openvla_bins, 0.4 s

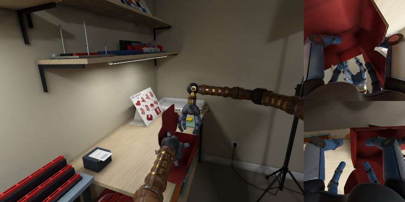R 261 197 1165, -6 100 8, -94 -4 -33, 95, tips 0 -57 179, 57 -1 180, -1 57 179, -58 0 179. L 127 290 1010, 16 31 94, -96 25 8, 115, tips 0 67 179, 64 0 178, 0 -67 179, -68 0 179. Base. Camera 1439, -4 -96 -29

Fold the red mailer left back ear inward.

108 132 97 167 133 109 125 128 128 128 128 128 127 129 129 128 128 128 128 128 128 128 128 128 128 150 128 128 128 128 128 128 128 128 128 128 128 128 128 128 128
